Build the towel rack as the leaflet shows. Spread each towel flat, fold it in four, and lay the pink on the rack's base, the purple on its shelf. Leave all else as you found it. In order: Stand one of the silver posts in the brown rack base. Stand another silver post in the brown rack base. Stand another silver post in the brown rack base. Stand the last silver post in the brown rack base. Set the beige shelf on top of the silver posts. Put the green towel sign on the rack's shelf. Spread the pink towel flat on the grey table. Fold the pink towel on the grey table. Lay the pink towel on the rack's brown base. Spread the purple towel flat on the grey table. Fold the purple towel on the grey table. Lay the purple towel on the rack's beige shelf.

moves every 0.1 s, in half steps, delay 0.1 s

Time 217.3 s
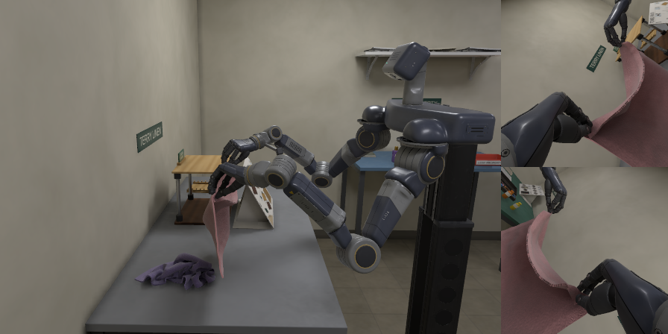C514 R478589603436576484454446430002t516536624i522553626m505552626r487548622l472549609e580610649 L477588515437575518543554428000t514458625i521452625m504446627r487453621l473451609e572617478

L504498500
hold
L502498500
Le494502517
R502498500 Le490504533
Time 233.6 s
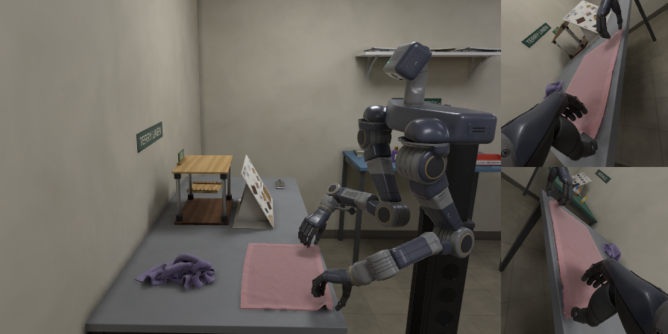C514 R564670607474596493437478426052t515513625i521581626m504580625r488581622l473582609e627625568 L561670507475597507560521423053t515487624i521419625m504420625r487419621l473418609e654625516

R509452505 L509454495
R505448505500502498500 L505450493500498498500
R495454507500510496500e492502501 L493454495500490496500
R479466509499520494500 L477464495501480494500
R461480509499530492500 L461480493503470492500
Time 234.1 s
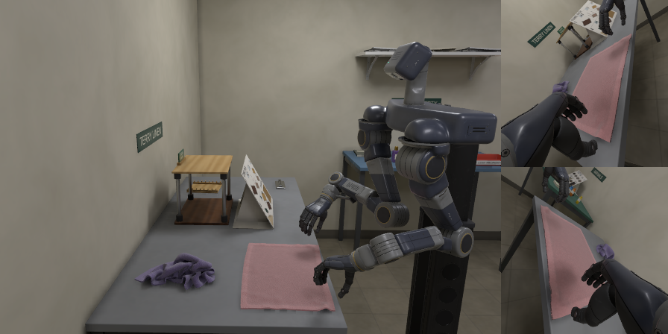C514 R564658609476597495432479430052t515513625i521581626m504580625r488581622l473582609e627625568 L561658506477597506565520426053t515487624i521419625m504420625r487419621l473418609e654625516

R449490510497538488500 L447490492503462490500
R443494511497544488500e494500501 L441494493503456488500
R439496511497544488500e492502501 L441494493503456488500
R439496511497544488500e491506509 L441496493503456488500
R441496511499544488500e488510516 L440496491503456488500
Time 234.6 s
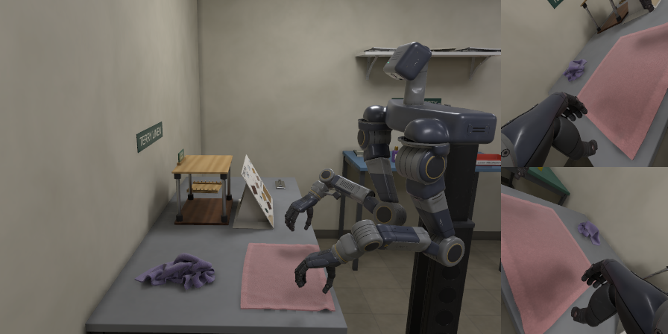C514 R547656612488599499407488465052t515513625i521581626m504580625r488581622l473582609e625626570 L545656503488599501591511461053t515487624i521419625m504420625r487419621l473418609e643631511

R443496511499544488500e484512518 L443494493503456490500
R451496510499538490500e485514524 L451494494501462490500
R467498508499526494500e491514527 L465496496501474492500
R480498504500516496500e499510524 L480498498502484496500
Re499504512
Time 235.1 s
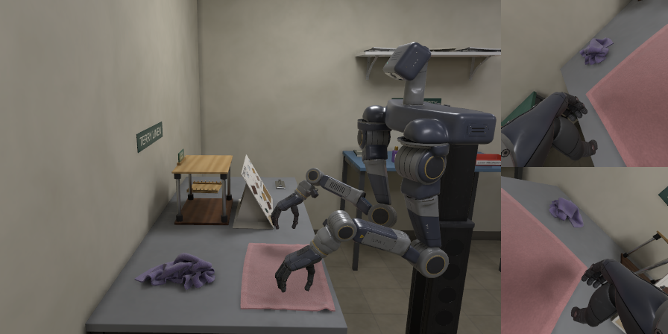C514 R536655614496600501400497493052t515513625i521581626m504580625r488581622l473582609e622630576 L533655501497600500599503488053t515487624i521419625m504420625r487419621l473418609e631635506

hold
hold
R502500500
Re505504507 L500500500500498500500
R502500500498502500500e513510527
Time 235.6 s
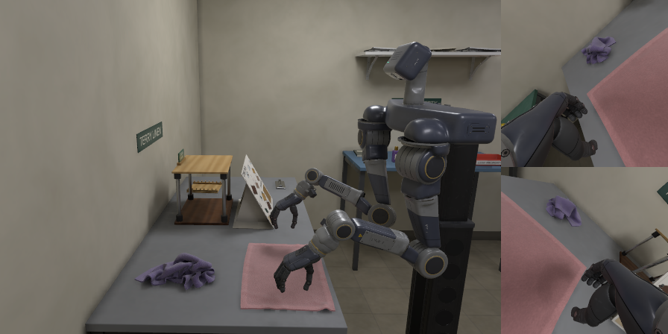C514 R535655614497600501400497495052t515513625i521581626m504580625r488581622l473582609e622631578 L533655501497600500600503491053t515487624i521419625m504420625r487419621l473418609e630635505

Re519514538 L502498500
R502498502500500500500e517512538
Re514510537
Re512506529
hold
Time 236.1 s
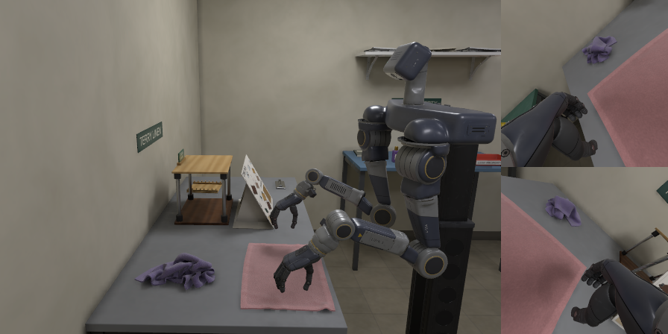C514 R535655614497600500400497495052t515513625i521581626m504580625r488581622l473582609e626633586 L533655501497600500600503491053t515487624i521419625m504420625r487419621l473418609e630635505

hold
R500508498 L499508506500502500500
R499518494 L496518515
R497530488500502500500 L491530525500502502500
R496540484500504500500 L488540534500502502500
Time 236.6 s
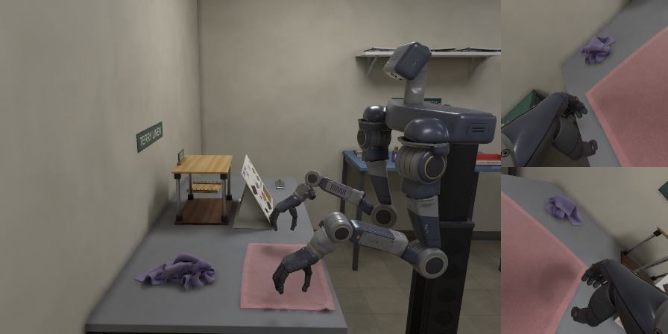C514 R535658614497600500400497496052t515513625i521581626m504580625r488581622l473582609e627633586 L532658503497600500599503490053t515487624i521419625m504420625r487419621l473418609e631635505

R496544484500504502500 L488544534500502500500
R496544486 L487542530500504502500
R497540490 L492538521
R500536496500502500500 L497536512
R502530500e499496488 L501530506
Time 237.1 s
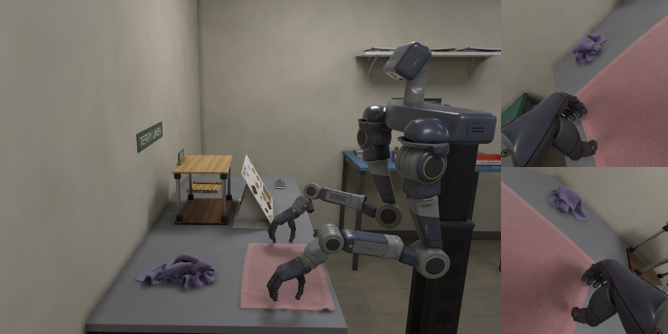C514 R533671610497600500400497498052t515513625i521581626m504580625r488581622l473582609e630631580 L528671511496600500599504487053t515487624i521419625m504420625r487419621l473418609e632635505

R502524500 L502524502
R502516500 L502516500
R502508500 L502510500
R502506500t500501500
Lt500499500
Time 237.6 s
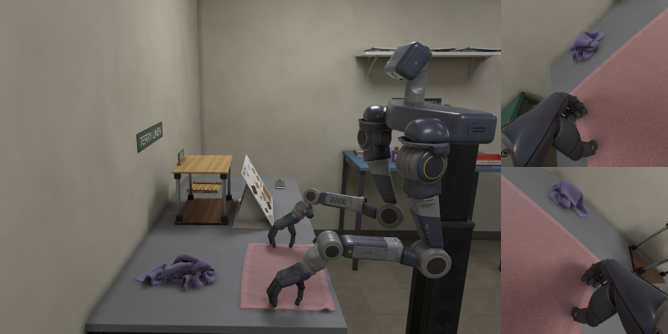C514 R533675610496600500400496499052t515513624i521581626m504580625r488581622l473582609e630630579 L528675511496600500599504487053t515487624i521419625m504420625r487419621l473418609e633635505

hold
Lt501499501
Rt500504500i500496500m500496500r500496500l500497500 Lt501495501i500504500m500504500r500504500l500503500
Rt500505500i500495500m500495500r500495500l500496500 Li500505500m500505500r500505500l500504500
Ri500495500m500495500r500495500l500496500 Lt500495500i500505500m500505500r500505500l500504500
Rt500505500i500494500m500495500r500495500l500496500 Lt500495500i500505500m500505500r500505500l500504500
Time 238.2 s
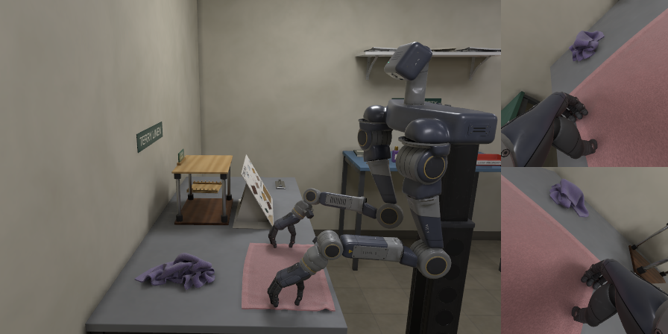C514 R534675610497600500400497499046t515514624i521576626m504576625r488576622l473579609e630630579 L528674511496600500599504487046t515485625i521424625m504424625r487424622l473422609e632635505

Ri500494500m500495500r500495500l500496500 Li500505500m500505500r500505500l500504500
Rt500505500i500493500m500495500r500495500l500496500 Lt500495500i500505500m500505500r500505500l500504500
Rt501500500i500493500m500495500r500495500l500496500 L500504500t501494500i500505500m500505500r500505500l500504500
Ri500493499m500495500r500495500l500496500 Li500505500m500505500r500505500l500504500
Ri500493499m500495500r500495500l500496500 Lt501494500i500505500m500505500r500505500l500504500
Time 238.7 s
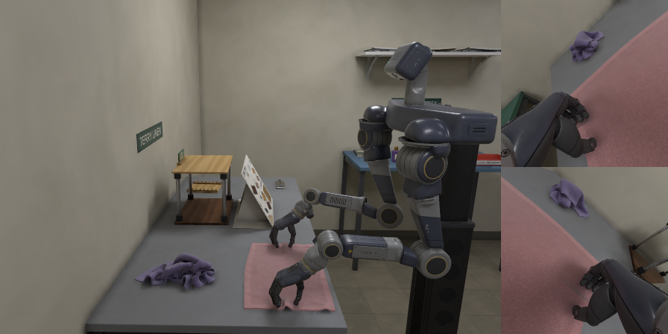C514 R534675610497600500400497499037t515516624i521567626m504568625r488569622l473573609e630630579 L528674511496600500599504487036t515482625i521431625m504431625r487431622l473427609e632635505

R500506500i500494500m500495500r500495500l500495500 L500506500t500493500i500505500m500505500r500505500l500505500
Ri500495500m500495500r500494500l500495500 Lt500493500i500505500m500505500r500505500l500505500
Ri500495500m500495500r500494500l500495500 Lt500492500i500505500m500506500r500505500l500505500
Ri500494500m500495500r500494500l500495500 L502504500t501492499i500505500m500506500r500505500l500505500
Ri500494500m500495500r500494500l500494500 Lt501492499i500505500m500506500r500505500l500506500
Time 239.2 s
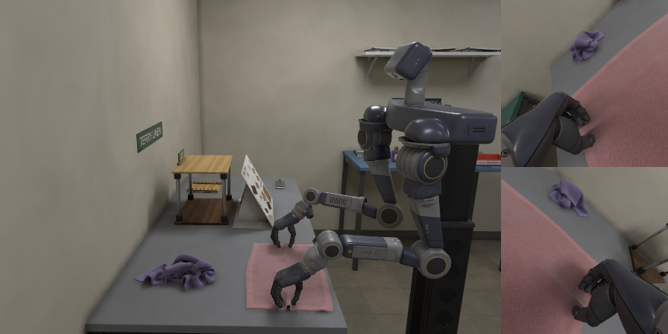C514 R533675610497600500400497499030t515515624i521559626m504560625r488560622l472565609e630630579 L528674511496600500599504487021t514475625i521438626m504439626r487439622l473435609e632635505

Ri500494499m500495500r500494500l500494500 L500506500t501493500i500506500m500506500r500505500l500506500
Ri500493499m500495500r500494500l500494500 Lt500495500i500506500m500506500r500505500l500506500
Rm500495500r500494500l500494500 Lt500494500i500506500m500506500r500505500l500506500
Ri500495499m500495500r500494500l500494500 Lt500493499i500507499m500507499r500505500l500506500
Ri500496499m500495500l500494500 Lt500497500i500508499m500507499r500505500l500506500
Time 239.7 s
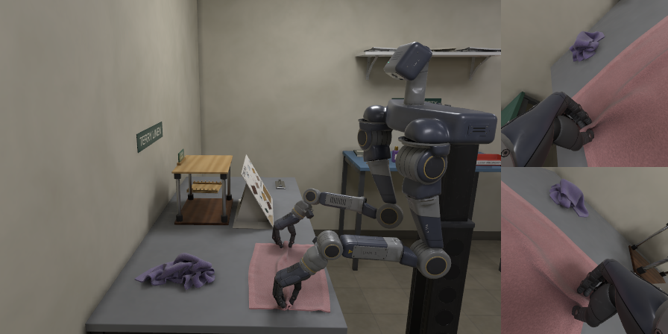C514 R533675610497600500400497499020t515515624i521550625m504552625r488550622l472555610e630630579 L528674511495600500599505487008t515469625i521446626m504447627r487448622l472445610e632635505

Rm500495500l501494500 Lt500495499i500504499m500503498r500505500l500506500
Rt501511500i500499500m500500499 Lt501486496i499507497m500505497
Rt501519498i500496499m500499499 Lt501479494i499509497m500507497
Rt502526495i499492496m500497498 Lt502475492i499510496m501508497
Rt502523494i499490495m501494498
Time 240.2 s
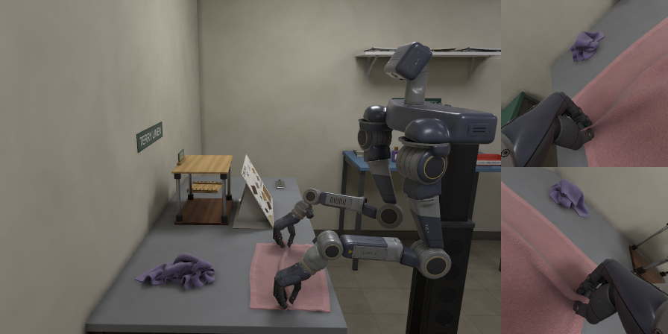C514 R534675610497600500400497499008t515525624i521547625m504549624r488548622l473549610e630630579 L528674511495600500599505487003t516467625i521450626m503449626r487453622l472451610e632635505

Ri499490495m501493498 Li499512495m501508496
R500506500i499490496
Rt500516496 Li498512495
Rt500517496
Rt500518495
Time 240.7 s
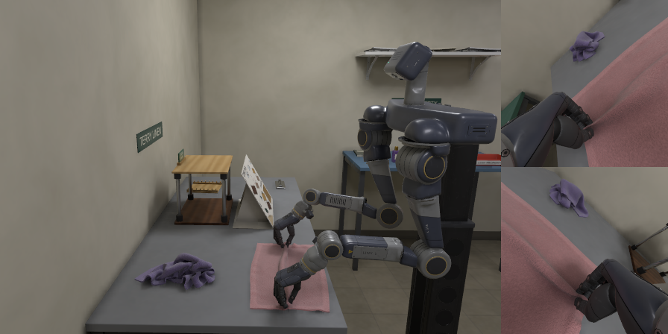C514 R533675610496600500400496498002t517529624i522547624m504546625r488547622l473549610e630630579 L528674512495600500599505487002t516466625i521449626m504449627r487453622l472451610e632635505

Rt500519495 L502508500
R502508500
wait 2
R500502500 L502500500
R500492500 L502492500
R498478500 L500478500
R496464500498500502500 L496462498
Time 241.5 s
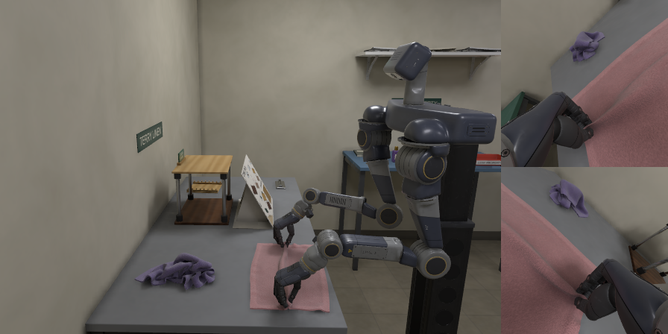C514 R533673610497600500400497498001t517530624i522547625m504546625r488547622l473549610e630631580 L528672511496600500599504487001t516465625i521449626m504449627r487453622l472451610e632635505

R486454500499500506500 L488452497500500504500
R474448499501500508500 L476448499501500508500
R462444499501498512500 L464448498501498510500
R452444500500498514500 L455446497499498512500
R447444498500498514500 L453444496500498514500
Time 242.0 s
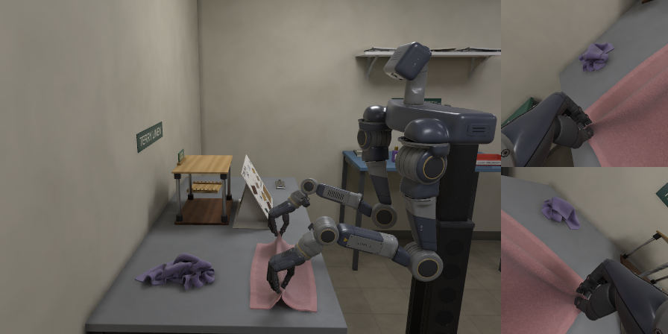C514 R524658609488599500401488497001t517530624i522547625m504546625r488547622l473549610e626635593 L519658511489599501599511488001t516465625i521449626m504449627r487453622l472451610e624636502

R449444498500498514500 L453442498502498514500
R451446498500498514500e465498641 L455444497502498514500
R451446498500500514500e455486628 L455444495500498514500
R451444496500500514500e448480599 L453444496500498514500
R449442496500498514500e444478573 L453446496500498514500
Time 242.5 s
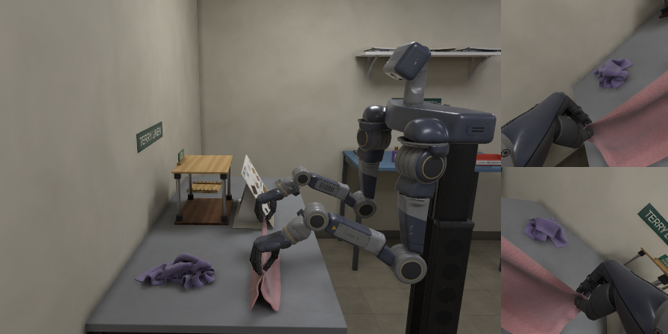C514 R509643609476597501403476496001t517531624i522548625m504546625r488547622l473549610e615634627 L505643510476597501596524490001t516465625i521448626m504449627r487453622l472451610e611636499

R451446496500498514500e448476553 L457450495502500514500
R457452497500500514500e454478540 L461454497501500512500
R468462498499500510500e463482527 L469464496501498508500
R478474499 L480476498501498506500
R488488499 L490488499
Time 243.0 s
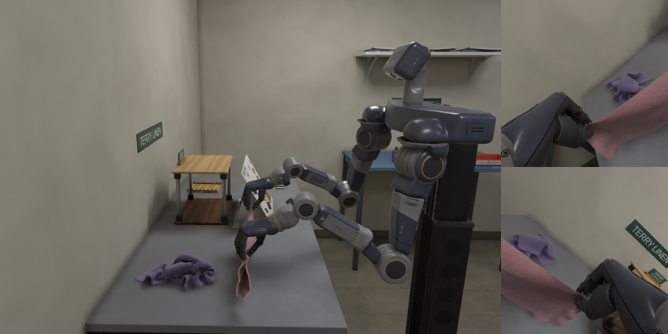C514 R498632608467594500406467495001t517531624i522548625m504547625r488547622l473549610e604629637 L495632509467595501594533491001t516464625i521448626m504449627r487453622l472451610e602635497

R500500500500500502500 L500500498
R514510500 L514510498500500498500
R528520499500500500500 L528518499
R538526499500500498500 L538526497500500498500
R542530499500500496500 L542530497500500496500
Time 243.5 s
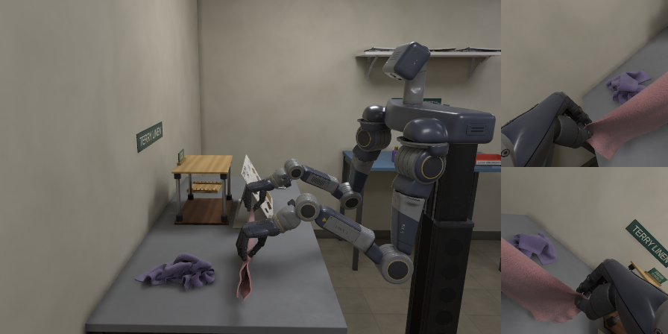C514 R500635608467594500406467495001t517531624i522548625m504547625r488547622l473549610e606630635 L498635509468595501594532491001t516464625i521448626m504449627r487453622l472451610e604635497

R542534499502500496500 L542532499500500496500
R544536499502500496500 L542536499500500496500
R544536499499500494500 L542536499500500496500
R540534499 L542536499500500496500
R540536499500500496500 L542536499500500496500
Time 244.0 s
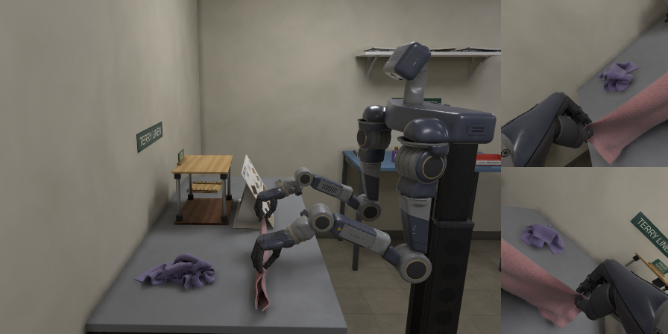C514 R512644608471596500405471495001t517531624i522548625m504547625r488547622l473549610e621636616 L510645509471596501595529491001t516464625i521448626m504449627r487453622l472451610e617636501

R544538497501500494500 L546540498501500494500
R548544494501498494500 L548544498501500494500
R550546498501498494500 L548544498499500494500
R551546502501500494500 L548542500499500494500
R548546500501500494500 L548542500499500494500
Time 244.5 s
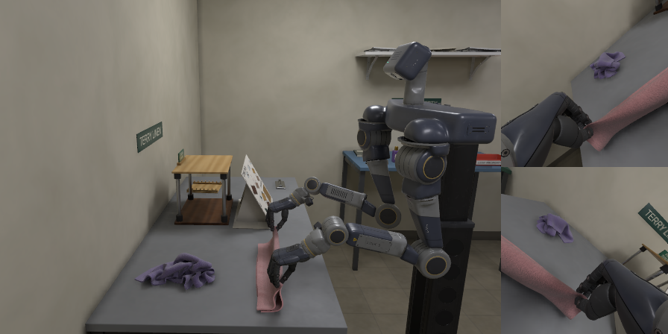C514 R526658607476597500403476495001t517531624i522548625m504546625r488547622l473549610e631629577 L524658509477597501597523491001t516465625i521448626m504449627r487453622l472451610e635634506

R546542498499500494500 L546542498500500496500
R544538499499500494500 L544540499500500496500
R540534499 L540534499499500494500
R536528500500500496500e513484476 L534528500
R532524500501500494500e505484473 L532524500500500496500
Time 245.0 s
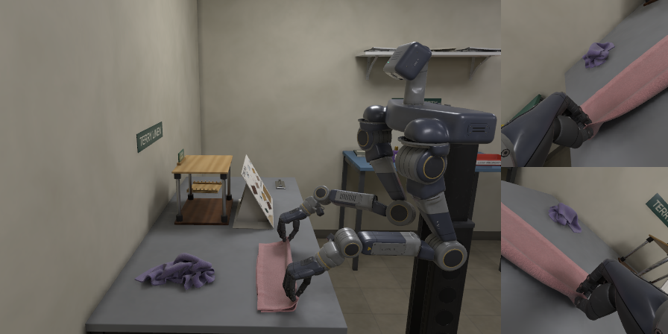C514 R536667607479598500402479495001t517531624i522548625m504546625r488547622l473549610e636625571 L534667508481598500598519491001t516465625i521448626m504449627r487453622l472451610e645630508

R530522500e498480470 L530520500
R524516499500500496500e497484476 L524516501500500498500
R516510500e501492488 L518512500
R510506501e502496496 L510506501500500498500
hold
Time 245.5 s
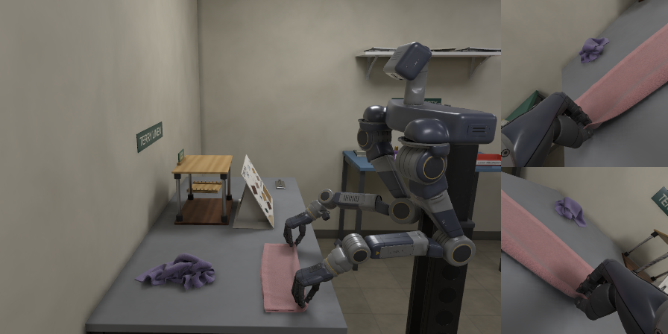C514 R543672607483599500402483495001t517531624i522548625m504546625r488547622l473549610e637621564 L541672508483599500598517491001t516465625i521448626m504449627r487453622l472451610e652627510

hold
hold
Rt500514496i498494498m500499499r499503500l498504500 L502500500t501484494i499508497m501504497r500496501l499496501
Rt499502499i500512502m499513501r499512501l497512501 Lt500501499i500491501m500488500r499484502l497484502
R502500502t498489501i500525502m499530503r499526500l498525501 Lt499519500i501472501m500475500r499469501l498471501
Rt499485500i500528500m500523500r499526500l501525500 Lt499525500i500471499m500472500r499469500l501471499
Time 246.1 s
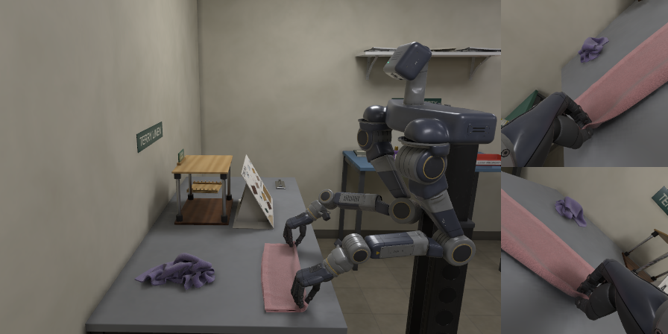C514 R543672607483599500402483495007t516531624i521553626m504554626r487556623l470557610e637620564 L541672508484599500598516491008t516465624i521443627m504442626r486442623l470441611e652627510

Rt499485501i500520498m501514499r501517499 L502498500t500522500i500479498m500482499r501482498
Rt500493500m500507498r501507499l502508498 Lt500510499m500491498r501493498l502491498
Lm500497499r501498499
Rm500503500
Rl500501500
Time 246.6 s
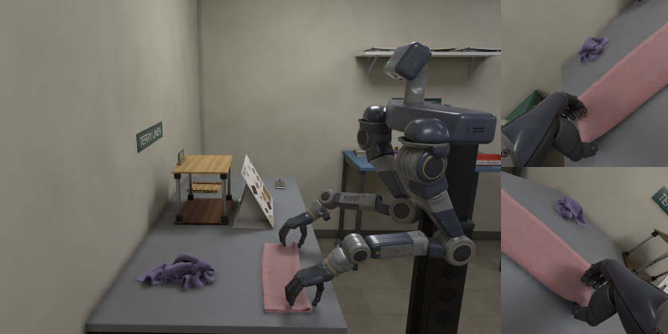C514 R543672607483599500402483495047t515516624i521578626m504577625r487578622l472580609e637620564 L541672508484599500598516491057t515489624i521417625m504418625r487417622l472415609e652627510

hold
L502500500
R502498504 L502500498
L503500496
R505500505 L503498496
R505496505 L503494496
R505488505 L503490496
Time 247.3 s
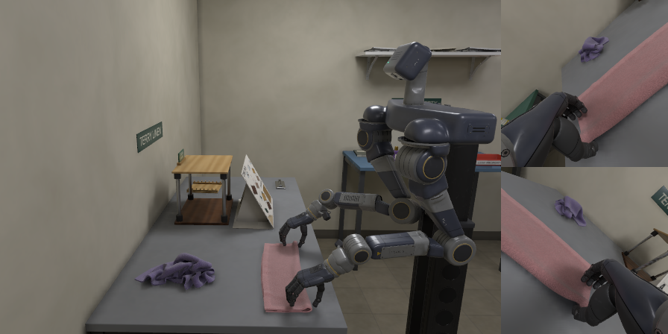C514 R543672608483599500402483495047t515516624i521578626m504578625r487578622l472580609e637621564 L541672507484599500598516491057t515489624i521417625m504417625r487417622l472415609e652627510

R505474505 L503480496
R505460505 L503464496
R503446506 L504452498500502500500
R501436508500500502500e492502499 L502448498500504500500
R495426511499500506500e486508504 L493452505500512500500
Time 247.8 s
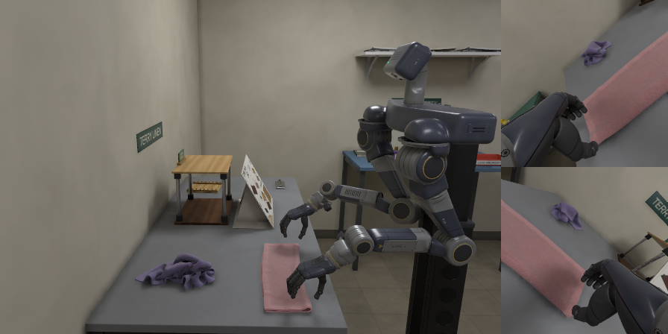C514 R544662610483598500402483495047t515516624i521578626m504578625r487578622l472580609e637621565 L542663506484599500598516490057t515489624i521417625m504417625r487417622l472415609e652627510

R488416514499500510500e482518518 L480462515500522498500
R480406519499502512500e478528533 L467472524498532498500
R474398521498502516500e472536550 L458480535498542496500
R472394521498502518500e466542571 L454484540498548496500
R472394521500502518500e461548597 L452484540498550496500
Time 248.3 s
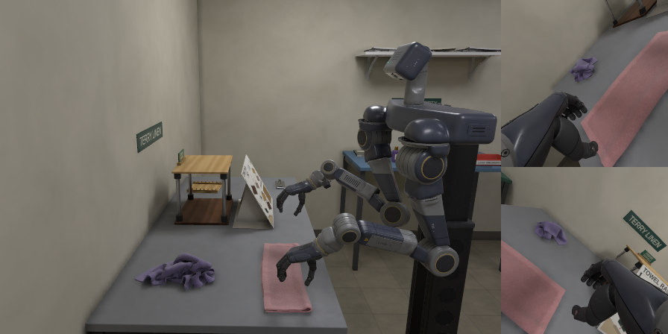C514 R537633615469595500405469497047t515516624i521578626m504578625r487578622l472580609e630629576 L532654514487599504589513457057t515489624i521417625m504417625r487417622l472415609e633635504

R476400521500502516500e465544623 L456484538498546498500
R480410519498500514500e469532645 L464486537498540498500
R482418516498500514500e474516664 L472488536498538498500
R482416518500502514500e464498672 L482492538498540498500
R478406517500502516500e445476664 L491494543498542498500
